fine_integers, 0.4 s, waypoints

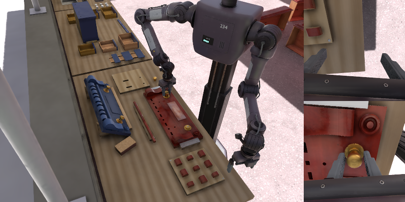R 144 -260 52, 0 0 -100, -94 35 0, 37. L 416 378 98, 0 0 -100, -77 64 0, 110. Base. Camera 1194 425 1137, -58 -45 -68, -62 79 1
14390,-25953,5247,17826,-25821,-8,3690,41568,37837,9826,13278,-28453,23,11000,0,0,0

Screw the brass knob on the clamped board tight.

14446,-25967,5251,27537,-15041,-21,3690,41568,37773,9846,13209,-28495,0,11000,34,61,0
